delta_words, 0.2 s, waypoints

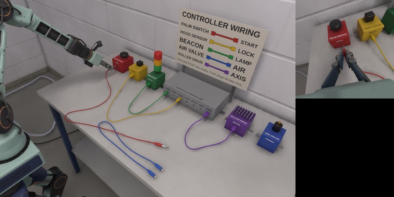R -225 685 1089, 45 73 52, 76 0 -65, 12. Base. Camera 755, 0 65 76, 100 0 0

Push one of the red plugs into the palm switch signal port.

R left 5 down 5 away 7 tipaway 0 close 12 B500500500
